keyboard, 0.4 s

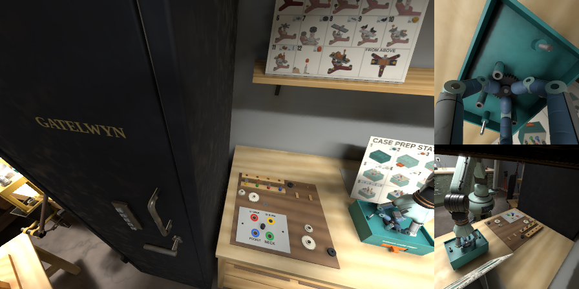R 675 636 282, 0 100 -1, 22 1 98, 19, tips 0 -19 132, 14 8 133, -15 7 132. Base. Camera 1567, 0 65 76, 100 0 0

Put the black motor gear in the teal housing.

> a7 r21 z2 thumb 0 1 0
